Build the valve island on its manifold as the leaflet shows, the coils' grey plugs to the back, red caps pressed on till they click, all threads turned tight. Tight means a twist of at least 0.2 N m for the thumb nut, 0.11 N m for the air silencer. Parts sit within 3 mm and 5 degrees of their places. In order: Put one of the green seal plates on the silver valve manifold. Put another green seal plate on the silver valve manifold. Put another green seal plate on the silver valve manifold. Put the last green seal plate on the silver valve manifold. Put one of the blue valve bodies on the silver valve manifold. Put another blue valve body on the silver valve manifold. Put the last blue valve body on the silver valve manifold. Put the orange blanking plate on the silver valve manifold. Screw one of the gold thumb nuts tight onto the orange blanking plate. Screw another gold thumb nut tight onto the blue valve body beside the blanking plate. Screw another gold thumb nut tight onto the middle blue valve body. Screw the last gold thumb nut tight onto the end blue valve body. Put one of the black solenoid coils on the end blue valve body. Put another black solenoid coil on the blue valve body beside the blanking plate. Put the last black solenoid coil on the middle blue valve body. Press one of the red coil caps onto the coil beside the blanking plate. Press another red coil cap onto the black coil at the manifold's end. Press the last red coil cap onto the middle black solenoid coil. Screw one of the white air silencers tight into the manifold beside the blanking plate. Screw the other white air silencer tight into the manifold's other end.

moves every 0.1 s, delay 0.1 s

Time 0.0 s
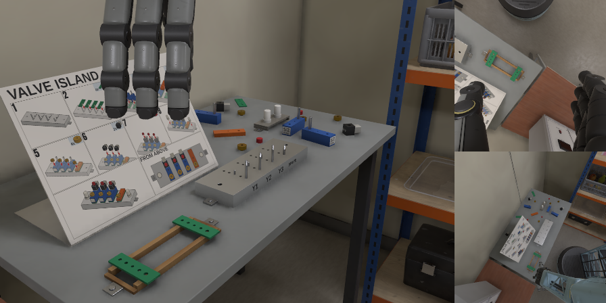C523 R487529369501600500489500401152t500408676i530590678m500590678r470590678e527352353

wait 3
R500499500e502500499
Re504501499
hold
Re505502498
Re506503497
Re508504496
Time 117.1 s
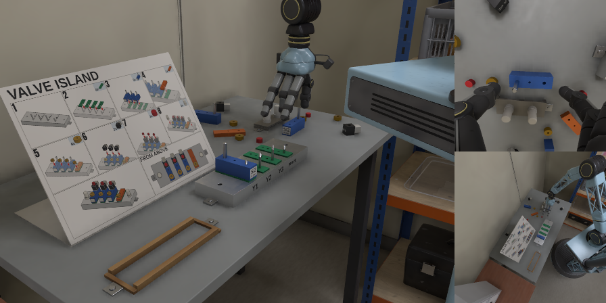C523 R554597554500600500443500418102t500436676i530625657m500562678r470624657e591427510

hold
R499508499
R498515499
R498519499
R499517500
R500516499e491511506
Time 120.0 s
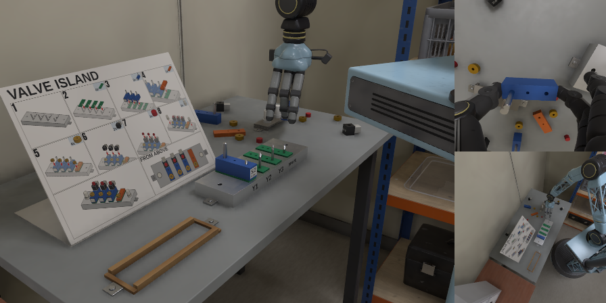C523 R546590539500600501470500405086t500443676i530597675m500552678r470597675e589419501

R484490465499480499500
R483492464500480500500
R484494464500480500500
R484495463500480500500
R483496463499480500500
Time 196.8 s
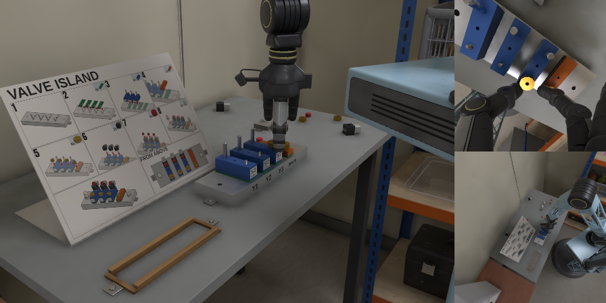C523 R533593484501600499513501599026t500473676i530623659m500522678r470624657e548413454

R480500496e490503487
R493500488t500505499e496500490
R507499485e503496496
R518500491t500501500e509495505
R523500498e512495512
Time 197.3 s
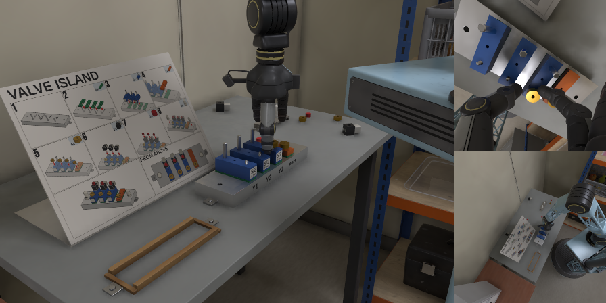C523 R529593480501600500513500599029t500475676i530623659m500527679r470624657e547413451

R518500506m500494499e510498514
R508500512m500494499e505500511
R493500514m500498500e496504502
R483500510e490505494
R478500501e488505488
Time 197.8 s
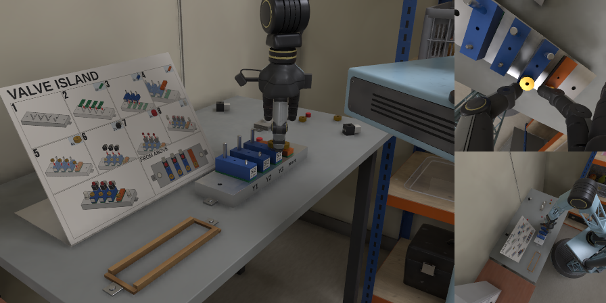C523 R533593484501600499513501599027t500472677i530623659m500522678r470624657e548413454

R480500495e490503487
R493500488t500505498e496500490
R507499486t500502499e503496496
R518500491e509495505
R523500498m500498499e512495512
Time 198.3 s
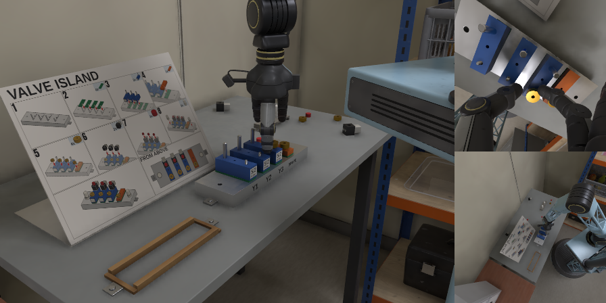C523 R529592481501600500513500599028t500475676i530623659m500527679r470624657e547413450

R518501506m500494498e510498514
R508500512m500494498e505500511
R493500514m500498499e496503502
R483500510e490505495
R481500501m500501501e489504490
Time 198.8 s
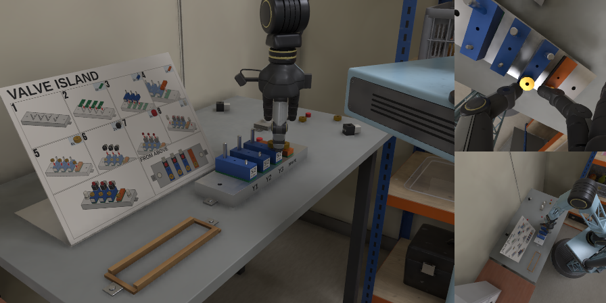C523 R533593484501600499513501599026t500472676i530623659m500522677r470624657e548413454

R484500496m500501501e491502489
R492500494t500505499e495501492
Re499500496
Rt500501500
hold
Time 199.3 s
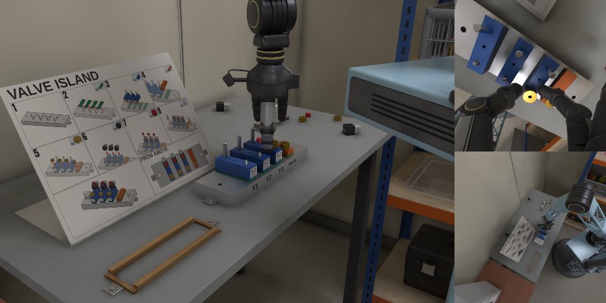C523 R528593483501600500513500599025t500475676i530623659m500523678r470624657e546414451

hold
R503500494
R507500490
R515500491
R521500498
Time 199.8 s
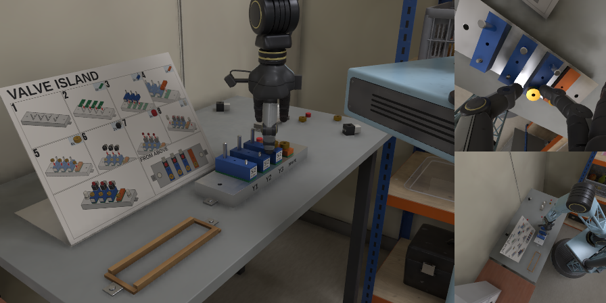C523 R530593480501600500513500599030t500475676i530623659m500528679r470624657e547413451

R518500506m500494498
R508500513m500494498
R492500514m500498499
R482500510
R478500501
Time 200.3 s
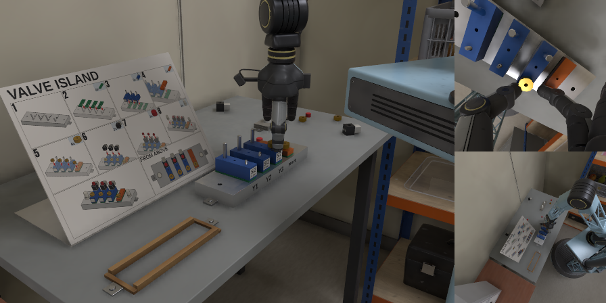C523 R532593484501600499513501599028t500471677i530623659m500522678r470624657e548413454

R481500496
R494500489t500506499m500501501
R507500486t500503499
R517500490t500501500
R522500498
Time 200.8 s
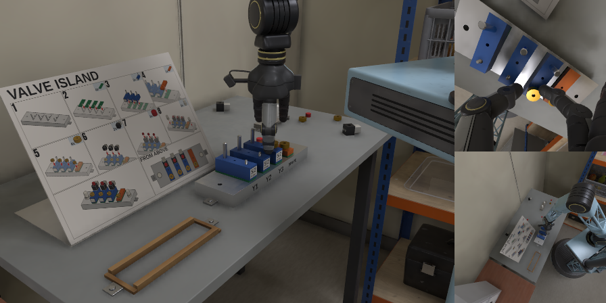C523 R530593480501600500513500599029t500475676i530623659m500528679r470624657e547413451

R518500506m500494498
R508500512m500494498
R493500514m500498499
R483500510
R478500502
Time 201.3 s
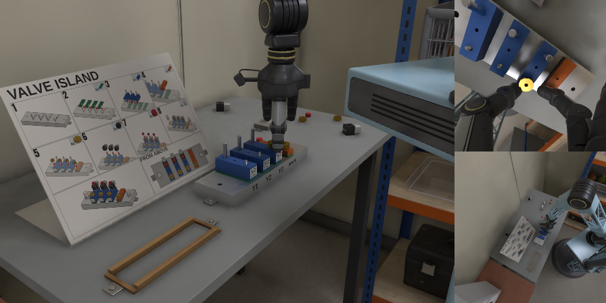C523 R532593484501600499513501599028t500471677i530623659m500522678r470624657e548413454

R480500496m500501500
R493500489t500506498
R507500486t500503499
R518500490t500501499
R522500498
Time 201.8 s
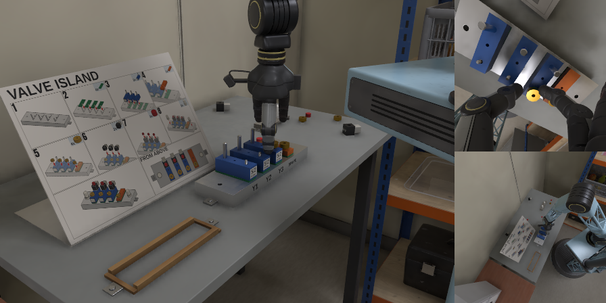C523 R530593481501600500513500599029t500475676i530623659m500528679r470624657e547413451

R518500506t500499500m500495499
R508500512m500494499
R493500514m500498500e495503502
R483500510e489505494
R478499502e488505488
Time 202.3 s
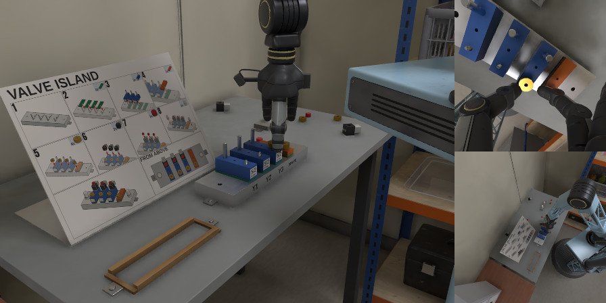C523 R532593484501600499513501599029t500471677i530623659m500523678r470624657e548413454

R481500495t500505499e490503486
R493500488t500506499e496500490
R507500486e503496496
R518500491t500501500e509495505
R523500498e512495512
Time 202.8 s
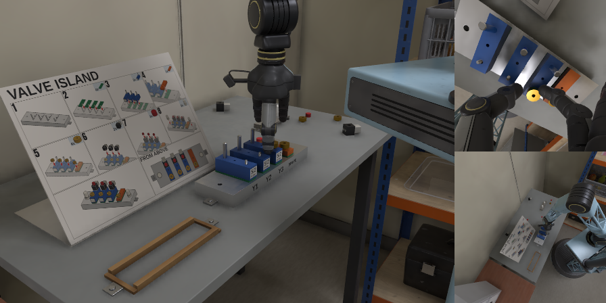C523 R530593481501600500513500599029t500475676i530623659m500528679r470624657e547413451

R518500506e510497514
R508500512m500494499e505500511
R492500514m500498500e496504502
R482500510e490505494
R478500502m500501500e488505488
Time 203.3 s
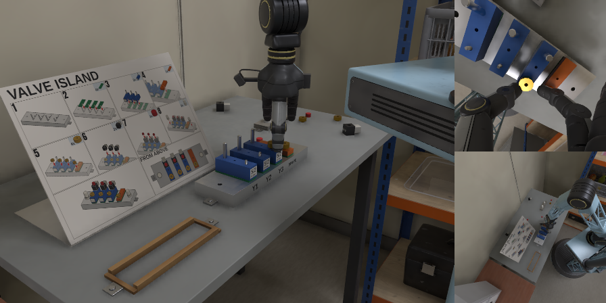C523 R532593484501600499513501599028t500471677i530623659m500522678r470624657e548413454

R481500496e489503487
R494500488t500506499e496499490
R507499486t500503499e503496496
R518500491t500501500e510495505
R522500498e512495512
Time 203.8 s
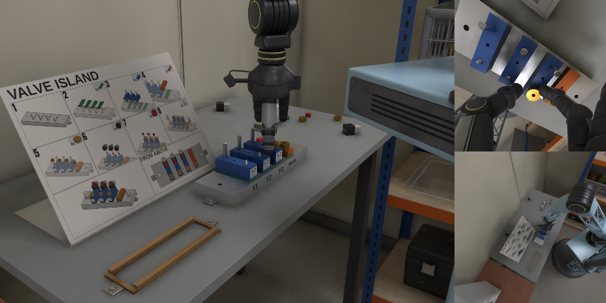C523 R530593481501600500513500599029t500475676i530623659m500528679r470624657e547413451

R518500506m500495499e510497514
R508500512m500494499e504500510
R493500514m500498500e496504502
R482500510e490505494
R478499502m500501500e488505489
